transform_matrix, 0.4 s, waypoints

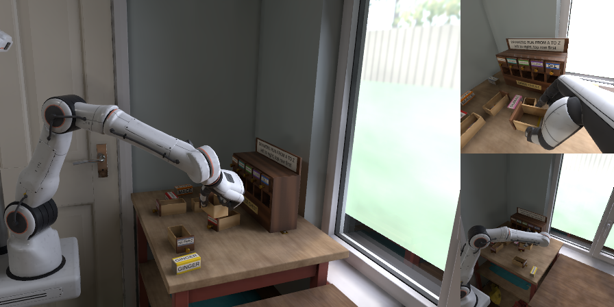R 620 -127 135, -7 61 -79, 99 11 0, 29, tips 21 31 177, 21 100 178, 9 64 89, -14 61 79, -31 59 72. Base. Camera 192 -1229 600, 39 89 -25, 92 -39 3
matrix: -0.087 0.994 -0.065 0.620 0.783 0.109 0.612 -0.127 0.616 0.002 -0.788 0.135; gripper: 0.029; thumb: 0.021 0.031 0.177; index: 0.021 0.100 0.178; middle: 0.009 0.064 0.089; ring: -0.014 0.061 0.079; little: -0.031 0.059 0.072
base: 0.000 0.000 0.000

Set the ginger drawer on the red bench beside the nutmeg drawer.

matrix: -0.412 0.846 -0.337 0.588 0.663 0.533 0.527 -0.086 0.625 -0.006 -0.780 0.147; gripper: 0.014; thumb: 0.023 0.061 0.170; index: 0.025 0.074 0.171; middle: 0.009 0.063 0.089; ring: -0.015 0.061 0.079; little: -0.030 0.059 0.072
